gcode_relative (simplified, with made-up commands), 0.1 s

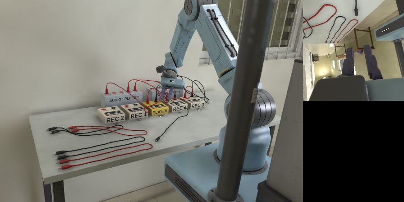R 483 30 163, -43 52 -74, -77 -63 1, 20. Base. Camera -408 621 519, 81 -48 -33, -50 -87 5

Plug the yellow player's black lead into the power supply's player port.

G91 G1 X-6.3 Y3.2 Z0.1 A1.4 B1.0 C-1.0 S19.6
